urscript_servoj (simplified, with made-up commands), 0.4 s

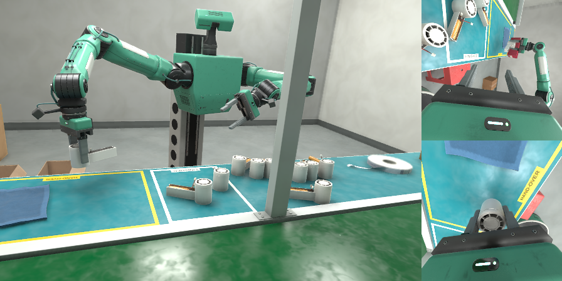R joints -18 112 -14 68 128 -68 53, 455 -792 109, 6 5 -100, -99 -14 -7, 50. L joints 89 5 -90 86 -63 32 -133, 535 -280 199, -10 -88 -47, -24 -43 87, 66. Torso joints 495. Camera 1347 -1039 449, -73 61 -30, 63 78 7
right: servoj([-0.3140, 1.9474, -0.2362, 1.1848, 2.2266, -1.1866, 0.9281])
right: rq_move(138)
left: servoj([1.5594, 0.0920, -1.5711, 1.4925, -1.0921, 0.5551, -2.3295])
left: rq_move(102)
set_torso([0.495])

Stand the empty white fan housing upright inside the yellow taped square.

right: servoj([-0.5841, 1.9213, -0.1279, 1.1143, 2.2288, -1.0902, 1.0239])
right: rq_move(146)
left: servoj([1.5593, 0.0927, -1.5714, 1.4940, -1.0926, 0.5543, -2.3293])
